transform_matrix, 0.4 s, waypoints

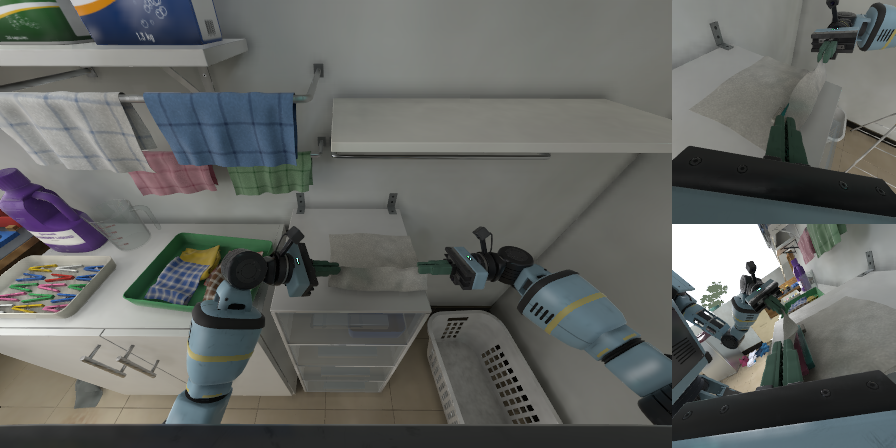R 479 -212 947, 0 100 -5, 96 -2 -29, 2. L 474 5 951, 34 -81 -48, -93 -35 -8, 2. Base. Head 0 43. Camera 152 0 1398, 73 0 -68, 0 -100 0
right matrix: 0.293 0.956 0.001 0.479 0.049 -0.016 0.999 -0.212 0.955 -0.293 -0.052 0.947; gripper: 0.002
left matrix: 0.101 -0.934 0.342 0.474 -0.480 -0.347 -0.806 0.005 0.872 -0.083 -0.483 0.951; gripper: 0.002
base: 0.000 0.000 0.000
head: 0.001 0.749

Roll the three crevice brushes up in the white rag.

right matrix: 0.508 0.861 0.004 0.493 0.043 -0.030 0.999 -0.212 0.860 -0.507 -0.053 0.941; gripper: 0.000
left matrix: 0.249 -0.915 0.317 0.487 -0.436 -0.399 -0.807 0.005 0.865 0.063 -0.499 0.946; gripper: 0.000
head: -0.002 0.748
